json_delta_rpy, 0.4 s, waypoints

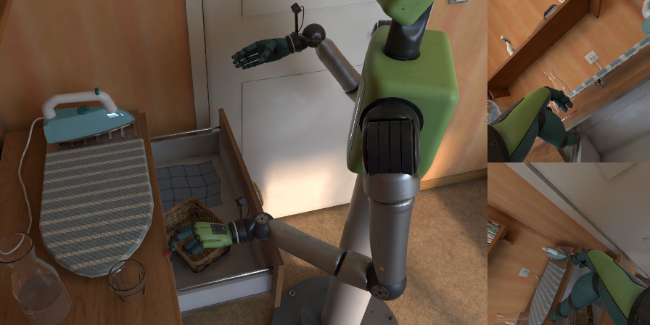R 452 -254 484, 47 87 -13, 81 -49 -31, 96, tips 15 -12 123, 21 106 124, 4 106 125, -13 107 122, -28 104 102. L 497 287 215, 67 37 -64, -56 -31 -77, 48, tips 15 -14 125, 24 -78 125, 6 -77 125, -10 -40 67, -21 -39 59. Camera 171 916 1175, 18 -71 -68, -97 -25 0

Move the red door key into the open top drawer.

{"right": {"position": {"x": 0.0, "y": 0.0, "z": -0.2}}, "left": {"position": {"x": 5.3, "y": 3.4, "z": 8.0}, "rotation": {"roll": -0.4, "pitch": -0.5, "yaw": -0.1}, "grip": 0.22, "thumb": {"thumb_x": 0.0, "thumb_y": -14.9, "thumb_z": 0.0}, "index": {"index_x": 0.0, "index_y": 13.1, "index_z": 0.1}, "middle": {"middle_x": 0.0, "middle_y": 11.4, "middle_z": 0.0}, "ring": {"ring_x": -0.1, "ring_y": -0.1, "ring_z": -0.5}, "little": {"little_x": 0.1, "little_y": 0.7, "little_z": 0.5}}}
